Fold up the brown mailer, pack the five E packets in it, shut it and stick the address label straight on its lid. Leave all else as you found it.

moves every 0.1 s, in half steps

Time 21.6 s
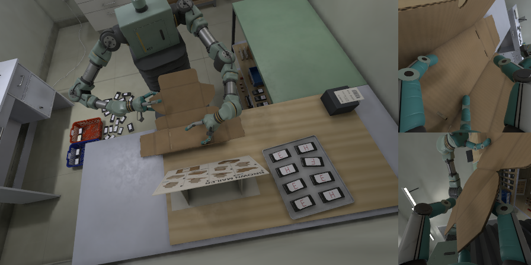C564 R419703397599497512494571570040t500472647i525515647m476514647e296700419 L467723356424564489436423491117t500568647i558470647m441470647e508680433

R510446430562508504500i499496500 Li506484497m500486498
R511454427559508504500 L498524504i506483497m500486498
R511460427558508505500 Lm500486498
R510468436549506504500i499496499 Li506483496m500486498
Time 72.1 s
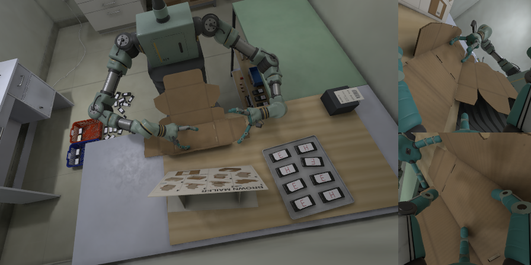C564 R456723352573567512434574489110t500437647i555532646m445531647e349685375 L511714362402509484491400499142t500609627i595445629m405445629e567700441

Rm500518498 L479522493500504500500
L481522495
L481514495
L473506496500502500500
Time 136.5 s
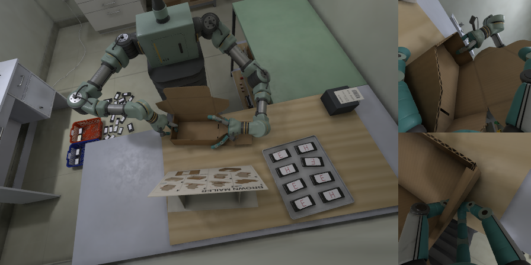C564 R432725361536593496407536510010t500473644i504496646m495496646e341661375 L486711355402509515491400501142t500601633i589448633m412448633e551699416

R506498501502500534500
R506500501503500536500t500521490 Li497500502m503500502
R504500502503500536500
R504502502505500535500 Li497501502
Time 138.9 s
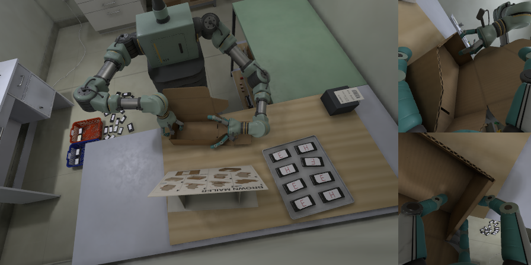C564 R434716360503600499400503509060t500456647i531517646m469517646e364643367 L486711355402509515491400501142t500601633i588450634m412449634e551700416

R518428501500500500500t500506500i498499501
R524442501501500504500t500506500
R528462500t500506500 Lm502501501
R526482500501500504500t500506500i499500500 Li499499500
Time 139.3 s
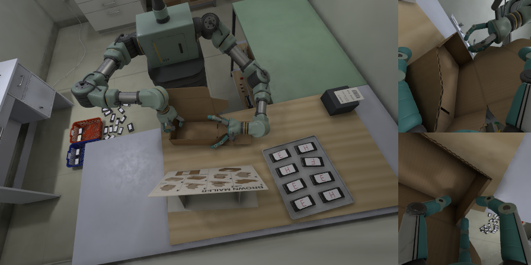C564 R438706360502600500400502509053t500463647i529516647m471517646e368637367 L486711355402509515491400501142t500601633i588450634m413449634e551700416

hold
R506496501500500503500
Lm501500500
hold
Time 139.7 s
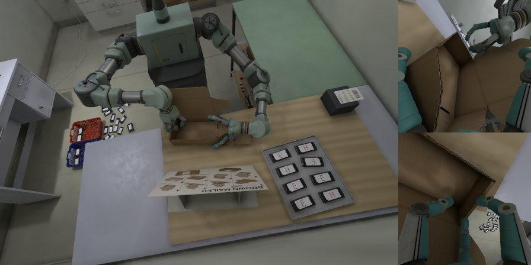C564 R440705360500600500400500509050t500467646i529517647m471517646e371636367 L486711355402509515492400501142t500601633i587449634m413450634e551700416

R497498503
Lm500499500
hold
R496500501 Li500500501m499499499
hold
Lm499499500
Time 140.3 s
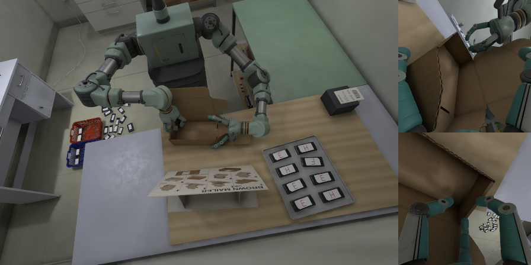C564 R440706360500600500400500509050t500467646i528517647m471517646e371636367 L486711355402509515492400501142t500601633i588448634m413450634e551700416

R497498503 Li499501500
R497498503
Li500501500
hold
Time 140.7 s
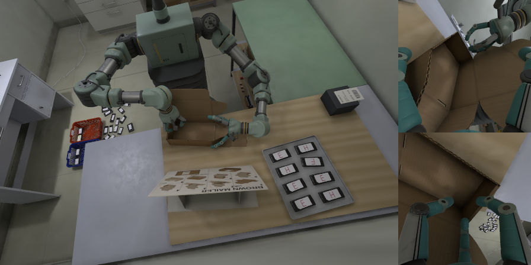C564 R440706360500600500400500509050t500467646i528517647m471517646e370636367 L486711355402509515491400501142t500601633i588449634m412449634e551700416

L497498503i501500500m500501500
L497500503
R496500501 L497504503
R496502501 L497512503
R494504499500498500500 L497518503
R494504499 L497518503
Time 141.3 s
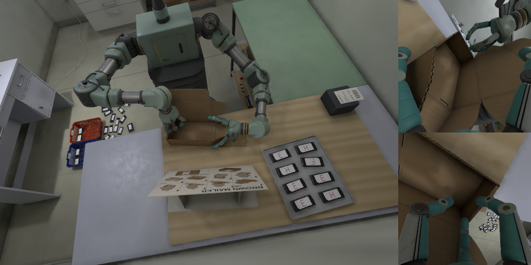C564 R439706360500600500400500509050t500467646i528517647m471517646e370636367 L486713355402509515491400501142t500601633i588449634m412449634e551701416

L497512503
L498506504i500500499
R498500501
R498506501
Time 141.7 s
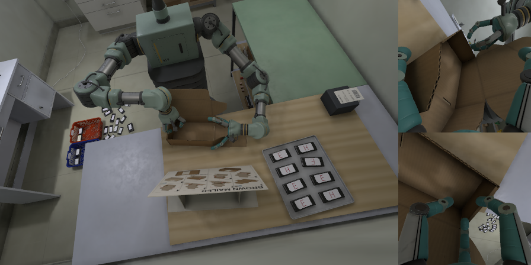C564 R439707359500600500400500508050t500467646i528517647m471517646e370637367 L486715355402509515491400501142t500601633i588450634m412449634e550701416

R498512501 L497498503i500499500
R500522503 Li501499499
R498528504
R498528504
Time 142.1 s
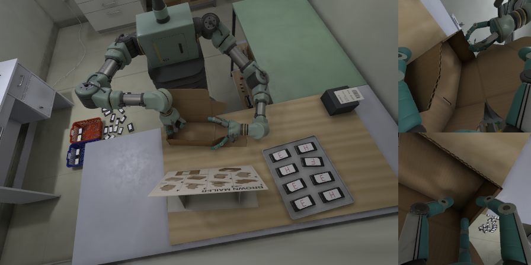C564 R439710359500600500400500508050t500467646i528517647m471517646e370639366 L486716355402509515491400501142t500601633i587449634m412449634e550701416

R497522503
R498514501
R498506501
hold
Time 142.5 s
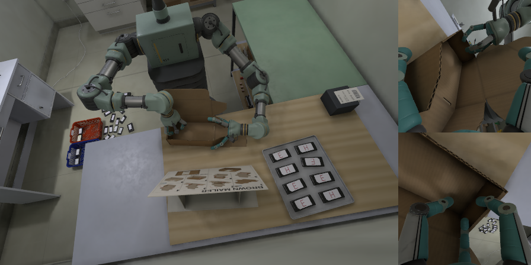C564 R439713359500600500400500508050t500467646i528517647m471517646e370641366 L486716355402509515491400501142t500601633i587450634m412449634e550701416

hold
R497490503
R497484503
R497472503
R496466501500502500500
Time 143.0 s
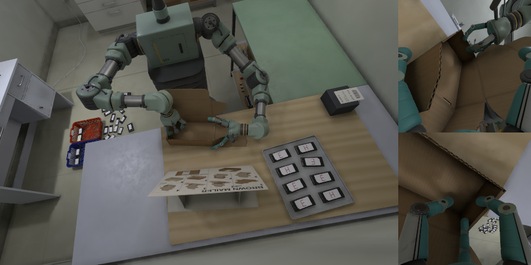C564 R439712359500600500400500508050t500467646i528517647m471517646e370640366 L486716355402509515491400501142t500601633i587450634m412449634e550701416

R487466503
R477470503
R473480504
R475486504
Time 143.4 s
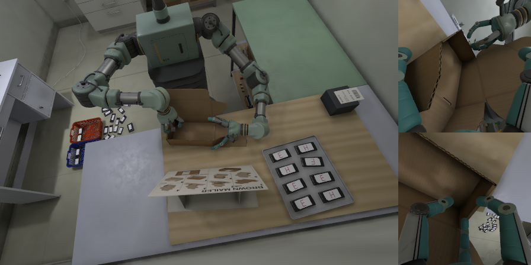C564 R437707359500600500400500509050t500467646i528517647m471517646e367637367 L486716355402509515491400501142t500601633i587450634m412449634e550701416

hold
hold
hold
hold
R498502501 L504496505499492498500t500493506i492505507m507504505
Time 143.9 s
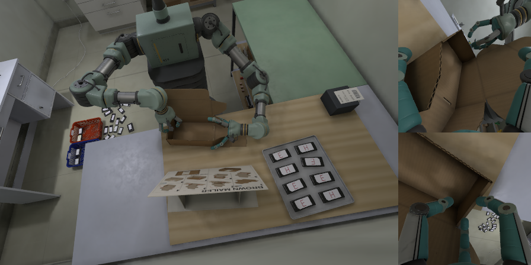C564 R435706360500600500400500509050t500467646i528517647m471517646e366636368 L486716355402509515491400501142t500601633i587450634m412449634e550701416

R498506501 L508496504499486496500t500489509i489506509m510505508
R498516501 L514496504499486493500t500489508i489506508m510505507
R500522503 L513496503t500488508i495503504m511506508
R500526503 L513496500499498496500t500490506i502499498m501500500
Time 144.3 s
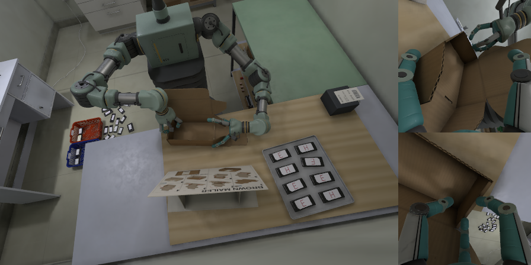C564 R435708360500600500400500509050t500467646i528517647m471517646e366638367 L488716355401512509488401501142t500589643i580455641m419454640e553702420

R498528501 L510496500499500493500t500491504m500499499
R498530501m500500501 L512496498500500490500t500492501
R498532501 L512498498500500487500t500494500
L512498498499500486500
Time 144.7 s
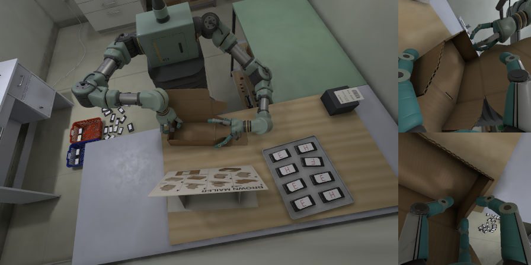C564 R435709360499600499400500509050t500467646i529516645m471516645e367638367 L490715355402516509484401501142t500578647i581453639m419453639e554700420

L512498498499500486500m499500500
R497528500m500500503 L512498498499500486500i501499500
R496524501i499501502 L512498498499500486500
R496520501 L512498498499500486500
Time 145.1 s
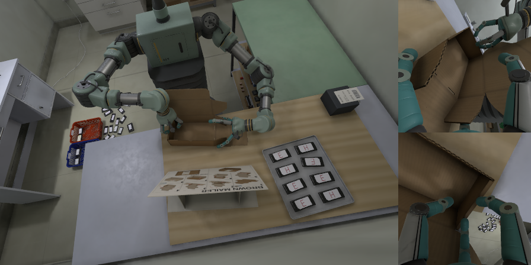C564 R435709360499600500400499509050t500467646i529516645m471517645e367638367 L492716355403524509476403502142t500576646i582452639m418453639e556697420

R496518501i500501503m500500504 L512498498497500484500t500507499i494504504m507504504
R496518501 L510498500497500484500t500496502i480512509m520512509
L507498499499500483500t500503500i492505505m507504504
L506500501500500484500t500497500i492504504m506503503
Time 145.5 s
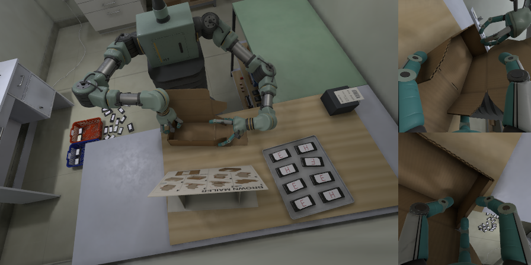C564 R435709359499600500400499509050t500467646i528516647m472517647e367638367 L494716355406533508467406503142t500577647i570460645m430460646e558694420

L504498499499500486500t500499499i497501501m503501501
L504500499499500486500t500497500i497501501m503502501
L504500499497500484500t500494500m502501501
L506502501499500483500t500490500
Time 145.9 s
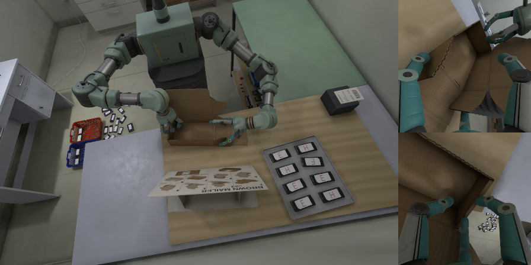C564 R435709360499600500400499509049t500467646i528516647m472517647e367638367 L496717355409541508459409504139t500574647i568460646m432461646e559691419

L506500501499500486500
L503502500500500487500t500493500
Rm499500501 L503502500500500490500t500496500
L500502500500500490500t500497500
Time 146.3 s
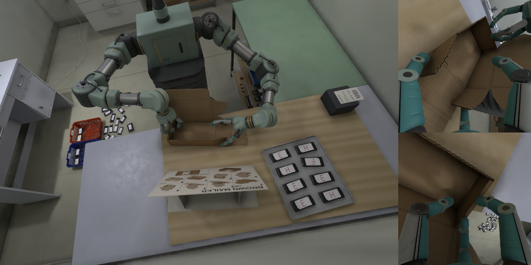C564 R435709360499600500400499509049t500467646i528516647m472517647e367638367 L497717355412548508453412504132t500564647i568460646m432461647e560689419

Ri501501501 L502502499498500491500t500497500
L500500500498500491500t500497500
R497520503 L503502500499500493500
Lt500498500
